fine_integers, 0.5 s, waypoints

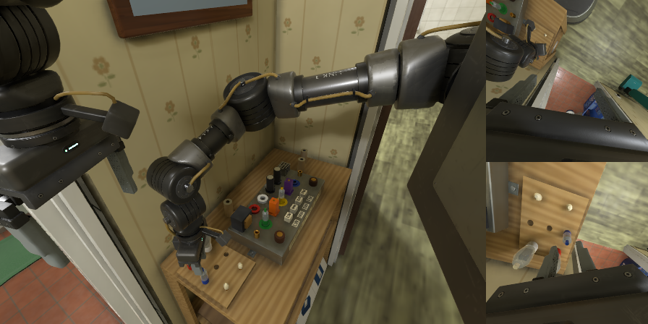R 548 -92 103, 0 0 -100, -22 97 0, 34. L 559 62 453, 0 0 -100, 0 100 0, 110. Base. Camera 308 203 671, 26 -77 -58, -96 -28 -6
54777,-9194,10334,3524,-31197,36,3437,55860,6190,45322,-7,-31413,-2,11000,0,0,0

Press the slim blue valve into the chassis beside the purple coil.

54652,-9216,6480,3533,-31214,25,3437,55858,6212,45316,-6,-31413,2,11000,-4,0,3
